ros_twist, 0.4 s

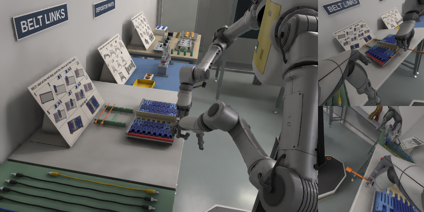R 362 -158 42, -2 0 -100, 5 100 0, 0, tips 17 41 135, 18 57 136, 7 48 72, -11 44 64. L 333 105 125, 0 -26 -97, -93 36 -10, 104, tips 9 10 133, 26 -110 135, 7 -113 135, -11 -44 71. Base. Camera 330 960 729, 13 -87 -48, -98 -18 6

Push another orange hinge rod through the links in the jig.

right_twist: {linear: {x: 0.000, y: 0.000, z: 0.000}, angular: {x: 0.00, y: 0.00, z: 0.00}}
right_gripper: {position: 0.000}
right_thumb: {thumb_x: -0.001, thumb_y: -0.009, thumb_z: 0.000}
right_index: {index_x: -0.001, index_y: 0.011, index_z: 0.000}
right_middle: {middle_x: 0.000, middle_y: 0.000, middle_z: 0.000}
right_ring: {ring_x: 0.000, ring_y: 0.000, ring_z: 0.000}
left_twist: {linear: {x: 0.000, y: 0.000, z: 0.000}, angular: {x: 0.00, y: 0.00, z: 0.00}}
left_gripper: {position: 0.104}
left_thumb: {thumb_x: 0.000, thumb_y: 0.000, thumb_z: 0.000}
left_index: {index_x: 0.000, index_y: 0.000, index_z: 0.000}
left_middle: {middle_x: 0.000, middle_y: 0.000, middle_z: 0.000}
left_ring: {ring_x: 0.000, ring_y: 0.000, ring_z: 0.000}
cmd_vel: {linear: {x: 0.000, y: 0.000}, angular: {z: 0.000}}
